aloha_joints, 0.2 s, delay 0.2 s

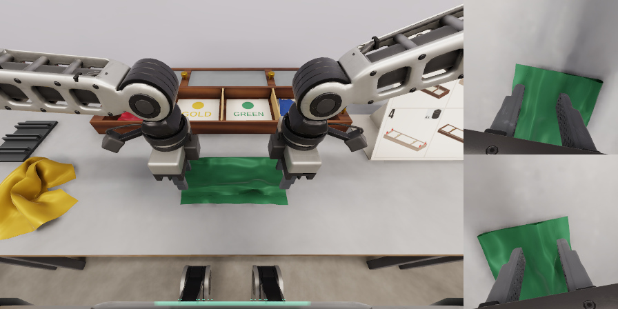R joints 116 33 -123 127 98 -63 -5, 326 -113 64, 0 0 -100, -100 -1 0, 38. L joints 93 38 -98 126 88 -84 -2, 324 104 64, 0 0 -100, 100 0 0, 38. Torso joints 321. Base. Head 0 52. Camera 115 0 407, 61 0 -79, 0 -100 0
[1.615, 0.662, -1.704, 2.206, 1.538, -1.467, -0.027, 0.34, 2.031, 0.573, -2.147, 2.215, 1.715, -1.097, -0.085, 0.35, 0.321, 0.000, 0.000, 0.000, 0.000, 0.909]

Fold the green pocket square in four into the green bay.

[1.604, 0.653, -1.697, 2.253, 1.526, -1.465, 0.216, 0.37, 1.996, 0.561, -2.119, 2.127, 1.736, -1.115, -0.328, 0.37, 0.322, 0.000, 0.000, 0.000, 0.000, 0.909]
